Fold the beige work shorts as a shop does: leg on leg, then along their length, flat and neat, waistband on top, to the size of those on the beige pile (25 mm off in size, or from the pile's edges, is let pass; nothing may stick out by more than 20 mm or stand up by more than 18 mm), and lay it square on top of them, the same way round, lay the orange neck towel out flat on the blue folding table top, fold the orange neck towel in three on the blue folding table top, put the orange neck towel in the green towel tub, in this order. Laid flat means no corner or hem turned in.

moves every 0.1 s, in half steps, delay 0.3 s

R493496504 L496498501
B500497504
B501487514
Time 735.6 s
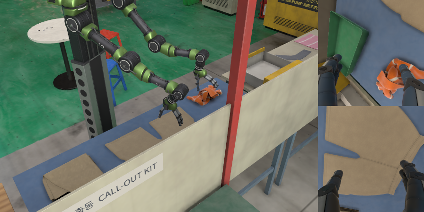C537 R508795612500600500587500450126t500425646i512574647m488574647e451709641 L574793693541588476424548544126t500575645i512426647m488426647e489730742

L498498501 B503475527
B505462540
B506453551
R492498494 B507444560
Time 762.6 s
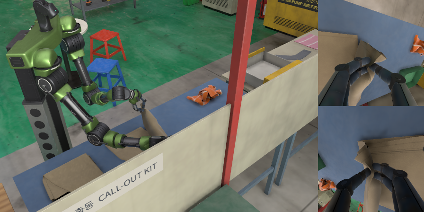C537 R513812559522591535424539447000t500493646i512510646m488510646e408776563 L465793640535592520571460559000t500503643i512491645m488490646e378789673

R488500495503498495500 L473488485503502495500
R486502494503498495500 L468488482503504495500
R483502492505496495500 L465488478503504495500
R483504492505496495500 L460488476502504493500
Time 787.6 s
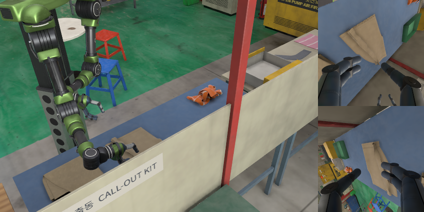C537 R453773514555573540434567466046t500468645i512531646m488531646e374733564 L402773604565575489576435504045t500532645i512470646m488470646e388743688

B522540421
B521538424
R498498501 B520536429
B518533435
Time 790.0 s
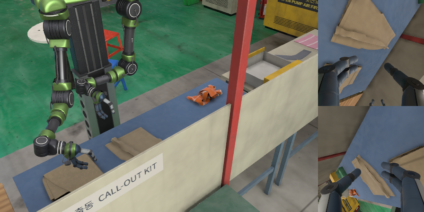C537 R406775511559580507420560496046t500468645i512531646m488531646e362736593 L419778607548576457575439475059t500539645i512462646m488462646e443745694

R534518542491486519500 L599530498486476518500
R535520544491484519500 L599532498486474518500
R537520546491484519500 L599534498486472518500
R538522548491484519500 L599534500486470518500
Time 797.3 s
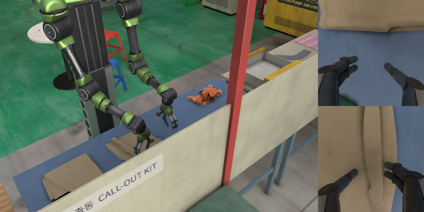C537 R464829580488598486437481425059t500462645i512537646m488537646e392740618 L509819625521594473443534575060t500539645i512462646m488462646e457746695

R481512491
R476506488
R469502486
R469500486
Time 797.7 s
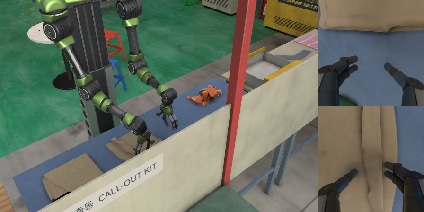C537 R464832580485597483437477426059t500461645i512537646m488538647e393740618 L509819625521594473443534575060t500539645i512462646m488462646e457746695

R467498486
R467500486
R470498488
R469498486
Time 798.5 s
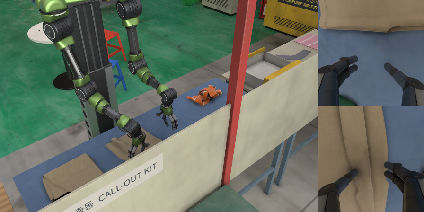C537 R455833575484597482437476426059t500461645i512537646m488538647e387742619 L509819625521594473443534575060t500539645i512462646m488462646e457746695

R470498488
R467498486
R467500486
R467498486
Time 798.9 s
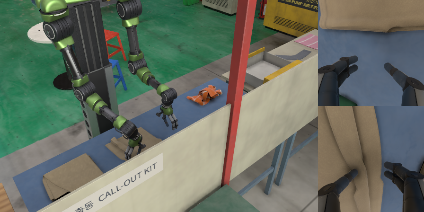C537 R450833573485597482437476426059t500461645i512537646m488538647e384742619 L509819625521594473443534575060t500539645i512462646m488462646e457746695

R468498488
R468500488t500499500
R468500488
R469498486
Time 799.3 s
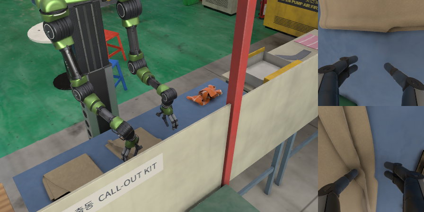C537 R446833570485597482437476426059t500461645i512537646m488538647e382743620 L509819625521594473443534575060t500539645i512462646m488462646e457746695

R470498488
R468498488
R468498488
R468496488
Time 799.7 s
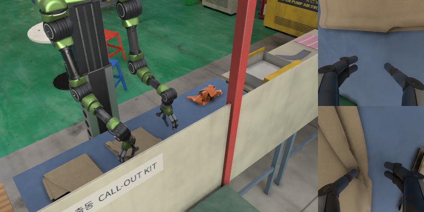C537 R441833568485597482437476426060t500460645i512537646m488538647e379744621 L509819625521594473443534575060t500539645i512462646m488462646e457746695

R472492487
R474486488
R478480489
R481476493
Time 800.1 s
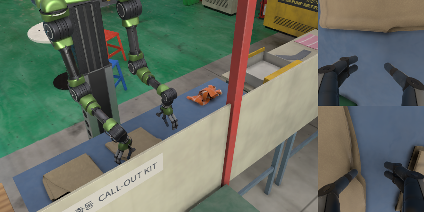C537 R435833566485597482437476426060t500460645i512537646m488538647e377744622 L509819625521594473443534575060t500539645i512462646m488462646e457746695

R484476496
R486478495
R489480497
R491482496
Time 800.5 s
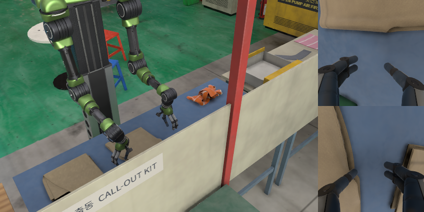C537 R432830564485597482437476426060t500460645i512537646m488538647e375744622 L509819625521594473443534575060t500539645i512462646m488462646e457746695

R493486498
R496488499
hold
hold
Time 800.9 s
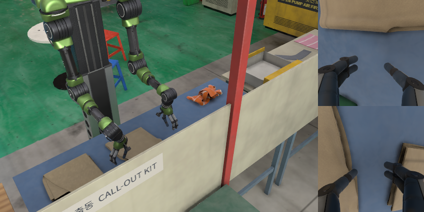C537 R430827563485597482437476426060t500460645i512537646m488538647e374745624 L509819625521594473443534575060t500539645i512462646m488462646e457746695

hold
R498498501
hold
hold
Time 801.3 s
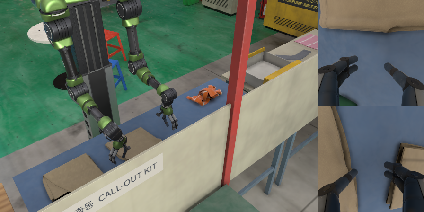C537 R430826563484597482437476426060t500460645i512537646m488538647e374745624 L509819625521594473443534575060t500539645i512462646m488462646e457746695

R502498501498496499500 L496500501
R505498503498492499500 L494500500
R510498506497486497500 L491502496499500502500
R512498507496480495500 L490502494
R515498508496474495500 L488504493
R517500508496470495500 L485504492501500504500
R519500509496466495500 L481506491
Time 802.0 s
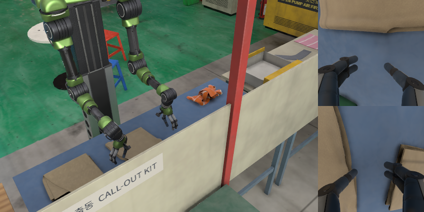C537 R431825563486597480441476423060t500460645i512537646m488538647e374745624 L508819624520594473443534575060t500539645i512462646m488462646e457746695

R520500511496462495500 L480506489502500506500
R522500513495460495500 L478508487
R520500513495458497500 L478508487504500505500
R520500513498458499500 L476508488504500505500
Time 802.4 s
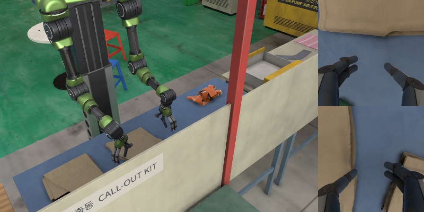C537 R434826564492597477452476416060t500460645i512537646m488538647e374745624 L506820623519594473442533575060t500539645i512462646m488462646e457746695

R518500514498458499500 L475508486505500505500
R519500516500458500500 L475510486505500505500
R517502516501458502500 L477508484505500505500
R517502516501458504500 L475508484505502505500
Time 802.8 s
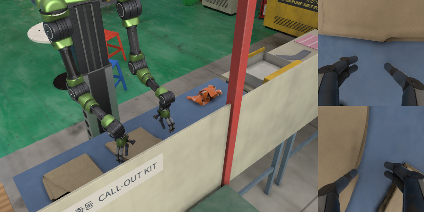C537 R437826566499596474471474408060t500460645i512537646m488538647e374745624 L503821621516595474442530575060t500539645i512462646m488462646e458746693

R515502517501458504500 L475508484506500507500
R513502517504458505500 L475510484508500506500
R511504518504458505500 L475510484508500506500
R511504518506458507500 L475510484508500506500
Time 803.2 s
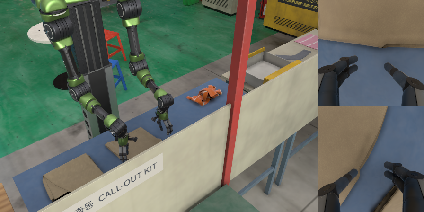C537 R440826568505596474493474404060t500460645i512537646m488538647e376744623 L499823618514596477441527576060t500539645i512462646m488462646e459745690

R511504518506458507500 L475510484508500506500
R509504518508460508500 L474510482510500506500
R509504518511460509500 L474510482510500506500
R507504519511460509500 L474510482510500506500
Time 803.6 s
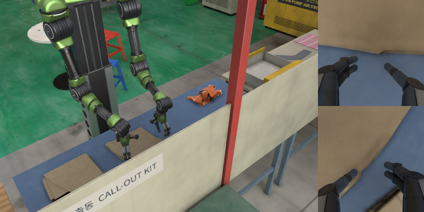C537 R443827571508597478520477405060t500460645i512537646m488538647e380744621 L495825615510598482440521577060t500539645i512462646m488462646e461744685

R505504519513460509500 L474510482512502505500
R506504521513462509500 L474510482512500505500
R504506522515464510500 L474510482512500505500
R504512515513472511500 L481516484512500505500
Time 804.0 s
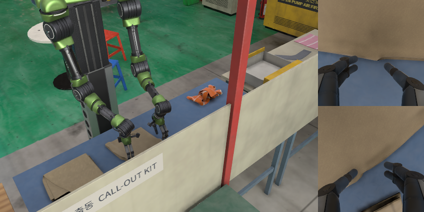C537 R444828574508598484539482410060t500460645i512537646m488538647e383742619 L491827612508599487440515578060t500539645i512462646m488462646e462743681

R501518510513480509500 L487520491510500508500
R501522504510490508500 L495524495510500508500
R499524502510496506500 L498522499508500506500
R499520502507500504500 L498520501507500504500
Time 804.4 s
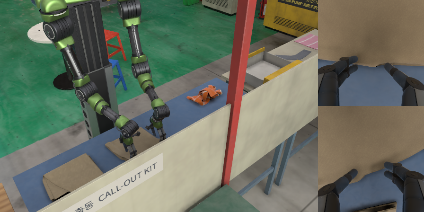C537 R445829577504600493558492419060t500460645i512537646m488538647e390740615 L487829609505600494439508579060t500539645i512462646m488462646e464740672

R499514502505500505500 L499514502505500505500
R499508502 L499508502
hold
hold
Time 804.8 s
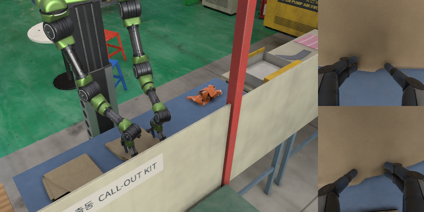C537 R445833577501600499560498420060t500460645i512537646m488538647e395737611 L487833609501600499439502579060t500539645i512462646m488462646e467738666

hold
hold
R499500502 L498500501
R498502501 L498502501
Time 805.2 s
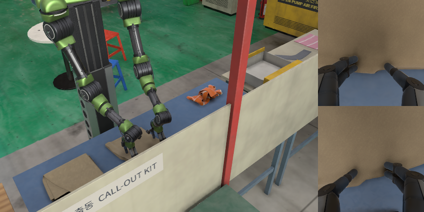C537 R445834577500600499561500420060t500460645i512537646m488538647e396737610 L487834609500600500439500579060t500539645i512462646m488462646e467738666

R498504501
R498506501
R499506502 L499502502
R499506502
R499506502
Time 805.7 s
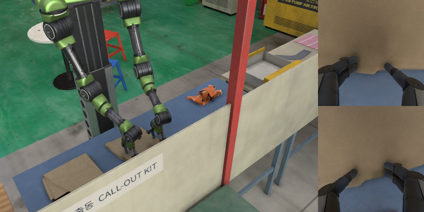C537 R445835577500600499561500420060t500460645i512537646m488538647e396736610 L487834609500600500439500579060t500539645i512462646m488462646e468737665

R500506500
R498506501 L500502500
R499506502
R499506502 L498502501
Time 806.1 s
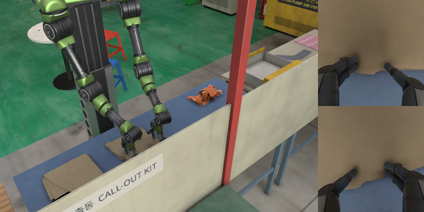C537 R445836577500600499561500420060t500460645i512537646m488538647e397736610 L487835609500600500439500579060t500539645i512462646m488462646e468737665

R499506502 L499502502
hold
Rt500501500 L499502502
Ri500502500m500501500
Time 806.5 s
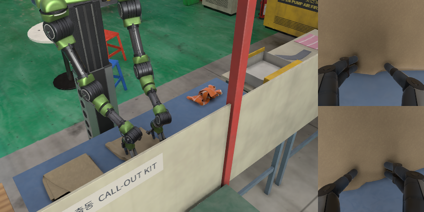C537 R445837577500600499561500420060t500460645i512537646m488537646e398735609 L487835609500600500439500579060t500539645i512462646m488462646e468737664

Ri500502501
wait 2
L499500502
Rm500501501 L499502502
L501504502
Ri500503501
L500502500
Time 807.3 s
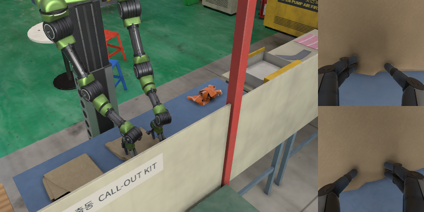C537 R445837577500600499561499420060t500461645i512537646m488538646e398735609 L487836609500600500439500579060t500539645i512462646m488462646e468737664

hold
Rm500502500 L498502501
hold
Rt500501501
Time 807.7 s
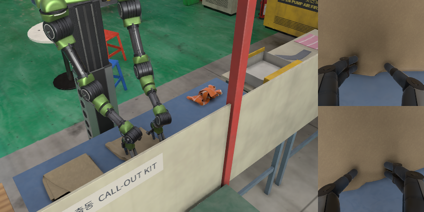C537 R445837577500600499561499420060t500461645i512538647m488538647e398735609 L487836609500600500439500579060t500539645i512462646m488462646e468736664

L500502500
Lm500501501
Rt500501500 L500504500
hold
Ri500503500 L499502502i500499501
hold
